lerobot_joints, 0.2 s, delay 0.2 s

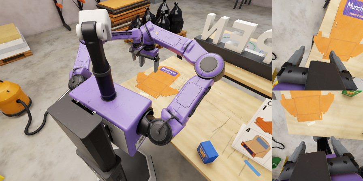R joints 133 18 82 97 94 112 -140, 382 11 285, 0 1 -100, -1 -100 -1, 88. L joints 121 36 54 78 -30 -95 54, 587 228 139, -1 -7 -100, -10 -99 7, 87. Torso joints 636. Base. Camera -208 -353 790, 55 44 -71, 58 -81 -5
{"right_j1.pos": 132.7, "right_j2.pos": 18.4, "right_j3.pos": 82.3, "right_j4.pos": 96.7, "right_j5.pos": 94.3, "right_j6.pos": 112.0, "right_j7.pos": -139.6, "right_grip.pos": 93, "left_j1.pos": 121.3, "left_j2.pos": 35.6, "left_j3.pos": 54.2, "left_j4.pos": 77.7, "left_j5.pos": -29.7, "left_j6.pos": -94.7, "left_j7.pos": 54.1, "left_grip.pos": 93, "t1.pos": 636.5, "forward.pos": 0.0, "left.pos": 0.0, "turn_left.pos": 0.0}

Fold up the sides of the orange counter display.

{"right_j1.pos": 123.8, "right_j2.pos": 25.2, "right_j3.pos": 75.5, "right_j4.pos": 100.2, "right_j5.pos": 89.0, "right_j6.pos": 102.0, "right_j7.pos": -139.3, "right_grip.pos": 90, "left_j1.pos": 117.8, "left_j2.pos": 36.0, "left_j3.pos": 53.2, "left_j4.pos": 79.0, "left_j5.pos": -34.0, "left_j6.pos": -89.1, "left_j7.pos": 52.3, "left_grip.pos": 86, "t1.pos": 636.3, "forward.pos": 0.1, "left.pos": 0.0, "turn_left.pos": 0.0}
